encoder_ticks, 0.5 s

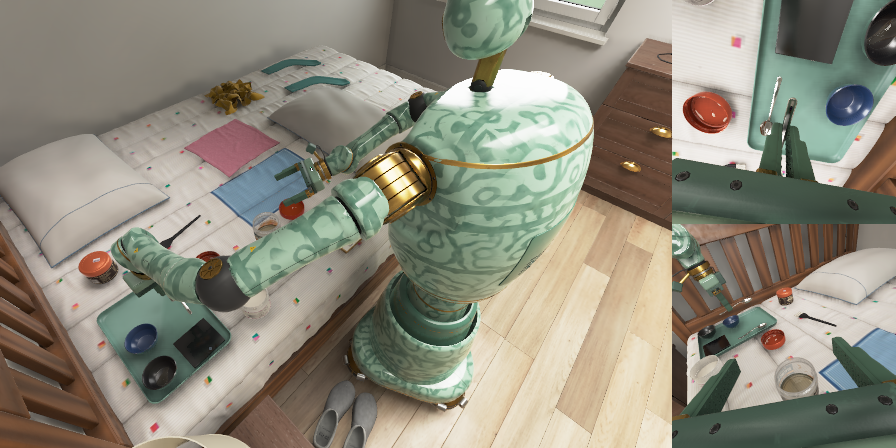R joints 75 4 -104 79 -21 -17 -80, 501 213 209, 35 88 -32, 93 -37 0, 110. L joints 39 73 -42 65 102 -74 14, 452 634 140, 15 3 -99, -12 99 2, 7. Torso joints 250. Base. Camera -158 587 923, 48 -44 -76, -65 -76 2
2902,2090,860,2951,1810,1858,1136,110,2496,2876,1569,2786,3211,1202,2202,7,250,0,0,2048

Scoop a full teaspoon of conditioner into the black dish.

2902,2090,860,2952,1811,1857,1136,110,2340,3000,1566,3029,3283,1275,1741,0,250,0,0,2048
